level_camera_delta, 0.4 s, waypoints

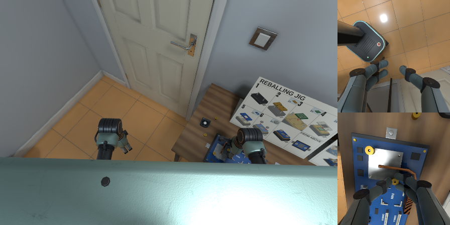R 314 826 181, 0 100 -1, 34 1 94, 4, tips 0 -12 145, 12 10 146, -12 10 146. L -224 790 200, -3 100 -3, -62 1 78, 24, tips 0 21 145, 12 -20 147, -12 -20 146. Base. Camera 872, 0 90 44, 100 0 0

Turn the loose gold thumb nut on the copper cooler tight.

R499500503500606500496t500508496i500495498m500495498 L500500500500500500501t500500500i500500500m500500500 B500500500
